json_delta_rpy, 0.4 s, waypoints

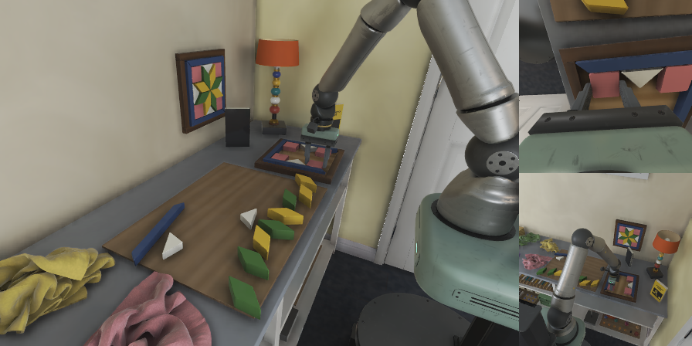R 457 -164 34, 0 0 -100, 100 4 0, 50. Base. Camera 246 720 446, 38 -80 -46, -90 -44 3

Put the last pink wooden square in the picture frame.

{"arm": {"position": {"x": -0.1, "y": -0.1, "z": -0.4}, "grip": 0.59}, "base": {"forward": -0.2, "left": 0.0, "turn_left": 0.0}}
